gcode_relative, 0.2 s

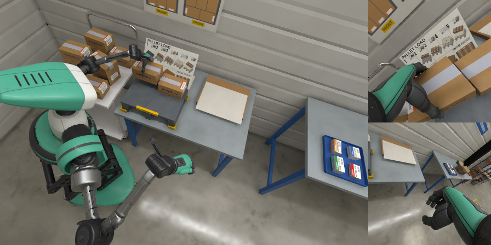R 404 -440 364, 0 1 -100, 100 -8 0, 30, tips 15 24 125, 21 70 125, 4 70 125, -12 70 122, -28 72 109. L 587 302 213, 1 -2 -100, -77 -63 1, 96, tips 16 15 121, 21 -112 120, 4 -111 124, -13 -111 120, -28 -103 103. Base. Camera 220 -625 1160, 34 39 -85, 86 -50 11

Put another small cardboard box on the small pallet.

T1 G91 G1 X0.0 Y0.0 Z0.0 A0.0 B0.0 C0.0 S30.5
T2 G91 G1 X0.5 Y-0.1 Z-30.6
